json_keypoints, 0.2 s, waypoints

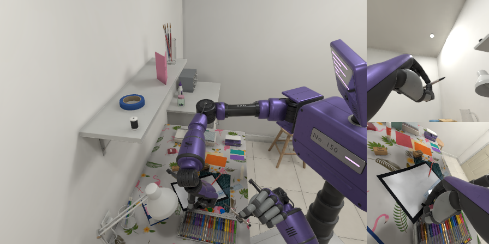R 689 -264 17, 18 4 -98, -93 -33 -19, 0, tips 29 66 197, 33 95 199, 9 76 130, -18 70 116, -37 68 104. L 647 67 341, 97 24 -6, 4 -38 -92, 0, tips 30 -67 196, 32 -92 198, 12 -79 110, -17 -75 98, -39 -74 89. Camera 1043 527 1149, -28 -79 -54, -94 34 -1
{"right": {"points": [666.5, -269.6, 135.0, 697.8, -261.2, 19.1, 679.3, -267.8, 15.3], "thumb": [29.2, 65.8, 196.7], "index": [33.3, 95.2, 199.0], "middle": [9.3, 75.8, 130.2], "ring": [-17.7, 69.9, 115.6], "little": [-37.3, 68.3, 104.2]}, "left": {"points": [531.3, 38.1, 347.5, 647.9, 63.4, 331.5, 647.1, 71.0, 350.0], "thumb": [30.1, -67.2, 196.3], "index": [31.8, -92.1, 198.3], "middle": [11.6, -79.0, 109.8], "ring": [-17.5, -74.9, 97.6], "little": [-39.1, -73.6, 88.5]}}

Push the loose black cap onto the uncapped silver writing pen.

{"right": {"points": [666.9, -269.2, 137.9, 698.4, -260.5, 22.0, 679.5, -267.2, 18.1], "thumb": [30.2, 68.7, 194.5], "index": [33.3, 92.3, 196.8], "middle": [10.3, 75.3, 124.6], "ring": [-17.7, 70.4, 110.5], "little": [-36.3, 69.3, 100.2]}, "left": {"points": [531.4, 38.2, 347.5, 648.0, 63.4, 331.3, 647.2, 71.1, 349.8], "thumb": [32.4, -87.9, 185.2], "index": [33.9, -79.9, 193.0], "middle": [10.8, -78.6, 110.1], "ring": [-17.7, -75.2, 97.4], "little": [-38.4, -73.7, 88.4]}}
